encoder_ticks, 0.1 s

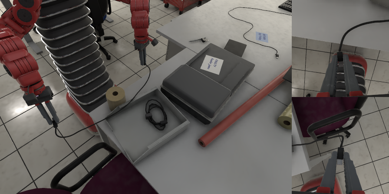R joints 26 5 29 32 63 -34 -149, 502 -376 133, 34 -11 -93, -39 -92 -3, 14. L joints -6 3 32 33 72 -37 -120, 454 155 86, 8 2 -100, 25 -97 0, 12. Torso joints 733. Camera 981 -352 730, -42 43 -80, 69 72 2
2340,2099,2382,2411,2761,1665,352,14,1980,2079,2414,2424,2862,1629,682,12,733

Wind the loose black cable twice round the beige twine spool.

2243,2123,2383,2386,2725,1659,350,0,2014,2089,2421,2424,2851,1637,599,0,734
